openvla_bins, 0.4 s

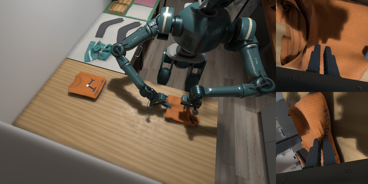R 209 97 934, 78 49 39, -56 27 78, 6. L 318 105 907, 1 50 87, -96 -23 14, 9. Base. Camera 1673, 1 -50 -87

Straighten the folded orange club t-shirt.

128 128 128 128 128 128 17 124 130 134 128 128 128 25 128 128 128
